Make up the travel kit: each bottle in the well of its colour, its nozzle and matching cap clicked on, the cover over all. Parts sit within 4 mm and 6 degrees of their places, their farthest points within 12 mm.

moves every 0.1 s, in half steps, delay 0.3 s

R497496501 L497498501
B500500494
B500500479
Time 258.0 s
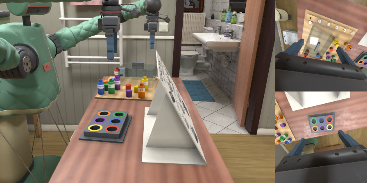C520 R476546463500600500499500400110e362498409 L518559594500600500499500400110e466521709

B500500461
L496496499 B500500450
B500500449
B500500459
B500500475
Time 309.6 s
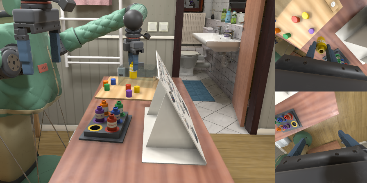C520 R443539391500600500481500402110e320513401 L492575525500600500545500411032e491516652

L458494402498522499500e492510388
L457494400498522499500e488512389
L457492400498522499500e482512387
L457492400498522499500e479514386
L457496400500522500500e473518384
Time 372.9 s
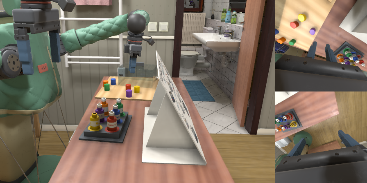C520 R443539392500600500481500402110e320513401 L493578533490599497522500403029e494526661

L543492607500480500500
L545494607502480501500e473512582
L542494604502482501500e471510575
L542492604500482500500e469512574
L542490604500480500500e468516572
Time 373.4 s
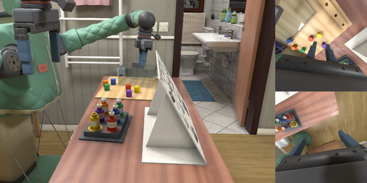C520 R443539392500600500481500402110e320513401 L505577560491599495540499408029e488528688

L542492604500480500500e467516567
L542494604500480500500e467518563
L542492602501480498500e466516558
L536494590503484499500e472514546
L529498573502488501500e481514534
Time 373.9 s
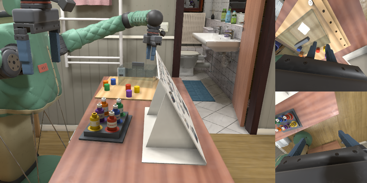C520 R443539392500600500481500402110e320514401 L516576587491599494556500417029e478531709

L524518556500490500500e487520525
L517542544500492500500e491524522
L512572533500494500500
L508590526500494500500
L503596516
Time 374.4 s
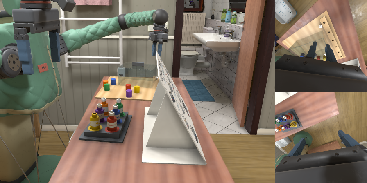C520 R443539392500600500481500402110e320514401 L526576609492599493567500426029e470535723

L501584509e508534501
L499560504e508520496
L497536501
L497516501
hold
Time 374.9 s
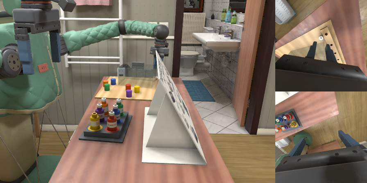C520 R443539392500600500481500402110e320514401 L528598614492599493570500428029e469545728

hold
hold
L499508504
L497518503501500498500
L497524503
L497522501
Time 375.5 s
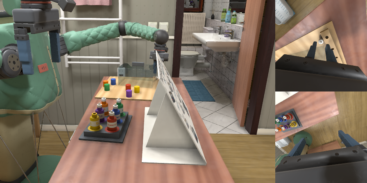C520 R443539392500600500481500402110e320514401 L528604614492599493570500428029e469546728

L499516502
L499508502
hold
L497500501
L497498501500500500471
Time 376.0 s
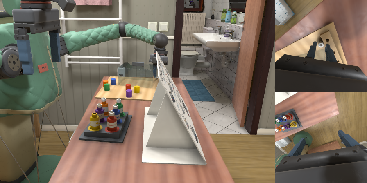C520 R443539392500600500481500402110e320514401 L528609614493600493570500428029e469549728

hold
hold
hold
L499494502
L499480502
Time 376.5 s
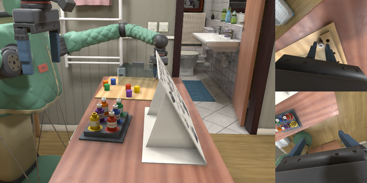C520 R443539392500600500481500402110e320514401 L528610614493600493570500428017e469549728

L497458503
L497432503e500474494
L497410501e501464490
L497394497e502460486
L493394489500502500500e506462481
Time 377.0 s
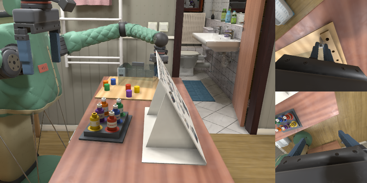C520 R443539392500600500481500402110e320514401 L528606614493600493570500428016e469548728

L486402472500504500500e514462469
L478416451500508500500e525464456
L467438426500512500500e534466442
L462456410500514500500e539468431
L458470398499516502500e544472422
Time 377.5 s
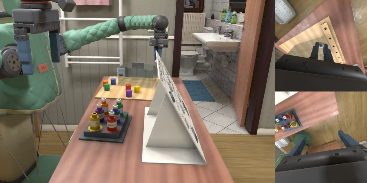C520 R443539392500600500481500402110e320514401 L527583612493600493569500428016e469537725

L456480397499516502500e543474419
L454490397498516499500
L456494397498516499500
L458496398500516500500
L458496398500516500500e537486405
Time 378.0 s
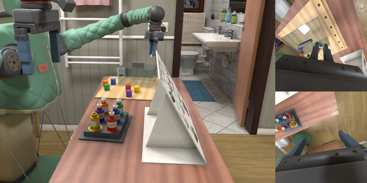C520 R443539391500600500481500402110e320513401 L517570587491599494559501419016e478528708

L455498395498516499500e534484402
L455498395498516499500e531486399
L456496397498516499500
L456496397500516500500
L456496397500516500500
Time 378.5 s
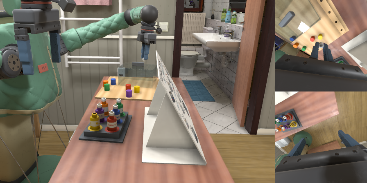C520 R443539392500600500481500402110e320513401 L505570559491600496546500411016e487523686

L456498395498516499500e518496386
L456498397498516499500e511494388
L454496397498516499500e508498385
L455496395500516500500e506502380
L456496395500516500500e501504380
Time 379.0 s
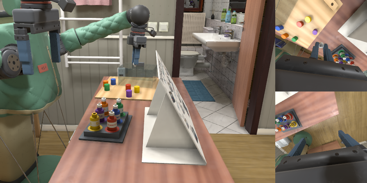C520 R443539391500600500481500402110e320513401 L494570531491600497533500405016e492521659

L456496395498516499500e497506381
L455496395498516499500e490508381
L456494397498514499500e484508381
L457496400500516500500e480510382
L458496398500516500500e475512378
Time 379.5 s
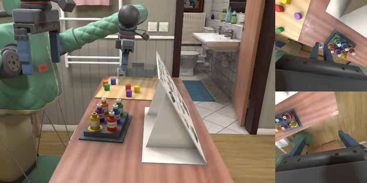C520 R443539391500600500481500402110e320513401 L483569502490600499518500402016e492519630

L456500395498516499500e470516379
L455508399498516499500e466522384
L457514400498516499500e463526383
L460528405498514499500e463534389
L463544414498512499500e465542396
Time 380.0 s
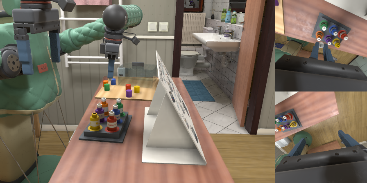C520 R443539391500600500481500402110e320513402 L472569474490599500504501400016e486520601

L474560439498510499500e475546422
L483564463498506499500
L491554482
L497534497
L497516501500502500500
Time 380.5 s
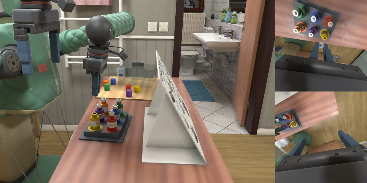C520 R443539391500600500481500402110e320513402 L462578452490599501492501400016e478526577

hold
L497498503500500500500
hold
hold
hold
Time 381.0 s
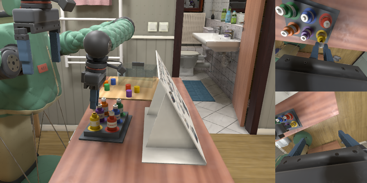C520 R443539392500600500481500402110e320513402 L461588448490599501490500401016e478532574

hold
L499502502
L499508502
L499512502
L499510502
L497510501
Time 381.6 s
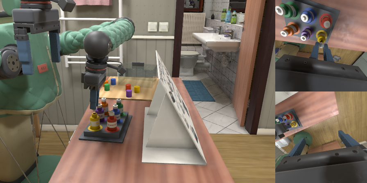C520 R443539392500600500481500402110e320513402 L461589448490599501490500400016e478532574

L497508503
hold
hold
L499502502
hold
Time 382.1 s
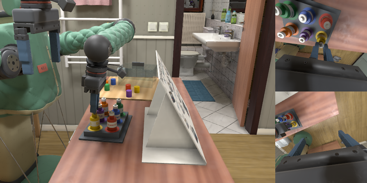C520 R443539392500600500481500402110e320513402 L461592448490599501490500400016e479534574

hold
L499506504
L499510504
L497512503
L497514501
L497516501
L499518504
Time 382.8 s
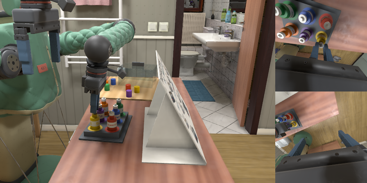C520 R443539392500600500481500402110e320513402 L461592448490599501490500400016e479534574

L499518504
L497516503e496512488
L497518503e494510485
L497520501
hold
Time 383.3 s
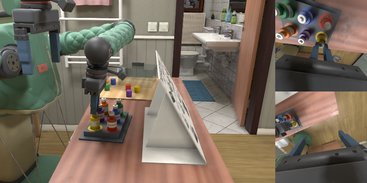C520 R443539392500600500481500402110e320513402 L461593448490599501490500400016e479535574

hold
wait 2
L497508503
L497498503
L497496503
L497496503498500499513
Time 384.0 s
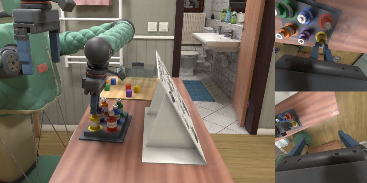C520 R443539392500600500481500402110e320513402 L461593448490599501490500400016e479534573

hold
hold
L499496502500500500500
L499494502
L498482506
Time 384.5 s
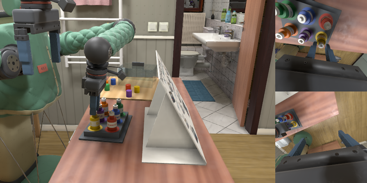C520 R443539391500600500481500402110e320513402 L461593448490599501490500400029e479534574

L499466515
L508456534501500498500
L515456557e515480538
L522468581499500497500e526482561
L527482597499500497514e533488578
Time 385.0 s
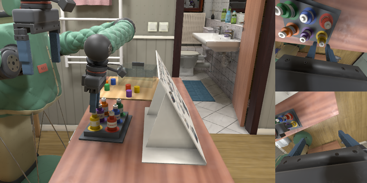C520 R443539391500600500481500402110e320513402 L461590449490599501490500401029e479532575

L528496606499500497500
L530504609501500496500
L528512606501500496500e530506588
L528516606e528506589
L528516606501500498500
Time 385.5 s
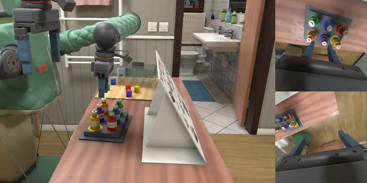C520 R443539392500600500481500402110e320513402 L466584467492600500490499401043e487526596

L529516611501500496500
L528516608
L530516609501500498500e512512592
L530518607499500496500
L528518606
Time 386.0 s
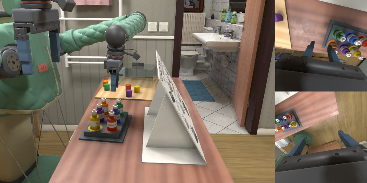C520 R443539392500600500481500402110e320513401 L475588497496600500490500401043e494527623

L527522605501500498500
L527524604501500496500e498518590
L524526588e496514577
L519526571501500498500
L510526545
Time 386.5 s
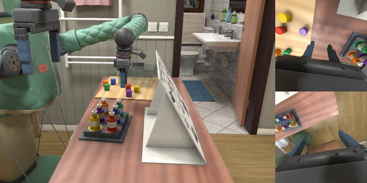C520 R443539392500600500481500402110e320513401 L484594526498600500490499401043e496530652

L505522525
L501512509
hold
hold
hold
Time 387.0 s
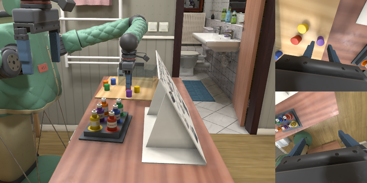C520 R443539392500600500481500402110e320513401 L488601541500600500490500401043e495533667

L497512501
L497530501
L497540501
L499538502
L499528502
L499516504e503508490
